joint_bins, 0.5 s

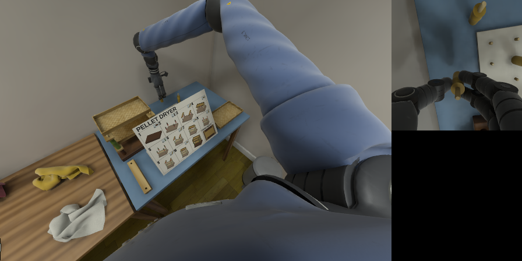R joints 103 10 -125 68 -64 24 -42, 945 -42 874, 0 0 -100, -98 -21 0, 8, tips 0 -18 176, 15 12 177, -15 14 178. Torso joints 674. Base. Camera 129 -28 1481, 57 -20 -80, -33 -94 0

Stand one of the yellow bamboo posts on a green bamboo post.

153 125 136 137 111 143 133 0 128 132 126 128 125 127 128 125 126 129 128 128 128
